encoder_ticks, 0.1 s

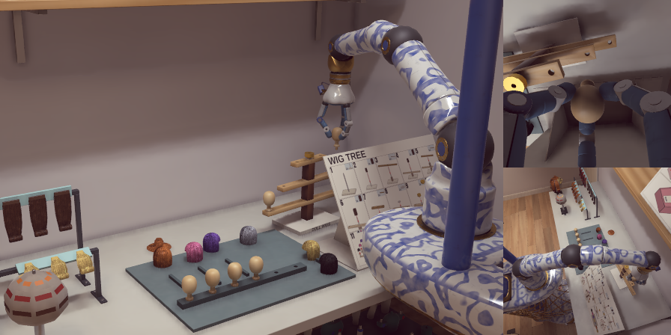R joints 21 55 5 49 -4 78 110, 642 -192 262, -2 1 -100, -59 -81 0, 28, tips 0 -22 146, 19 11 146, -19 11 146. Torso joints 588. Base. Camera -735 1090 747, 78 -55 -30, -58 -82 1
2283,2669,2109,2607,2002,2930,3296,28,0,-22,146,19,11,146,-19,11,146,588,0,0,2048

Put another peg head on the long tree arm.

2299,2746,2090,2532,2011,2922,3326,13,0,-14,143,9,6,142,-9,6,142,588,0,0,2048
